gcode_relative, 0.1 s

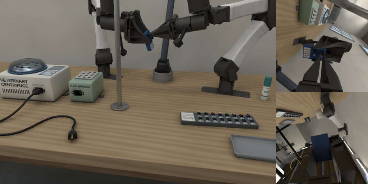R 202 -9 230, -9 99 -10, -97 -7 23, 44. L 214 8 252, -2 -98 -22, 22 -22 95, 7. Camera 1070 279 382, -86 -33 -38, -36 93 0

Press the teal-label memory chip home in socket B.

T1 G91 G1 X-0.3 Y0.0 Z-0.5 A0.0 B0.0 C0.0 S34.1
T2 G91 G1 X-0.2 Y-0.1 Z-0.5 A0.1 B0.1 C0.0 S0.0
